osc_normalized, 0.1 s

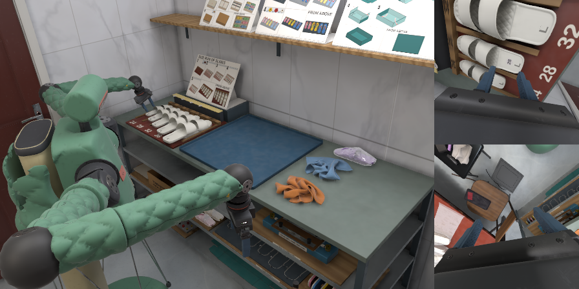R 490 -552 276, 0 0 -100, 0 100 0, 110. L 307 949 113, 30 17 -94, -82 -46 -35, 47. Base. Camera 296 -1325 1043, 17 86 -49, 97 -23 -8

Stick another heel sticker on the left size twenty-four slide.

[-0.001, -0.004, -0.002, 0.000, 0.000, 0.000, -1.00, 0.145, 0.004, 0.066, 0.056, -0.091, 0.000, 0.35, 0.000, 0.000, -0.001]
